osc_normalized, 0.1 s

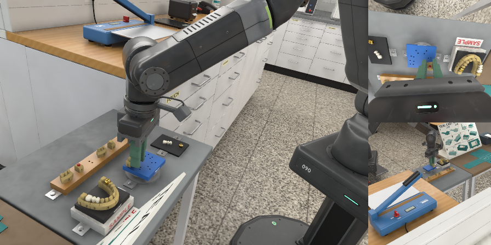R 616 -228 57, 0 0 -100, 74 67 0, 15. Camera 826 195 429, -53 -69 -49, -83 53 14

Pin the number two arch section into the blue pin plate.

[0.003, 0.002, -0.013, 0.000, 0.000, 0.000, 1.00]
